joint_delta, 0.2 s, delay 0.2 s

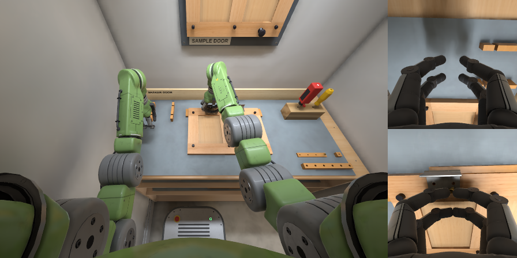R joints -10 38 39 19 140 120 -121, 657 -98 50, -1 1 -100, 0 -100 -1, 3, tips 19 -10 131, 18 9 131, -18 7 130, -18 -6 130. L joints 3 -6 85 33 121 147 -62, 535 220 102, 0 0 -100, 100 0 0, 22, tips 19 19 146, 18 -19 147, -18 -20 147, -18 20 146. Torso joints 700. Base. Head 0 56. Camera 106 1 684, 56 0 -83, 0 -100 0

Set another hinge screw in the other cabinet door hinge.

R502497500504503497502497t500504498i500494497m500497498r500503498 L500501499499500500500501t500500500i500500501m500500500r500500500 B500500500
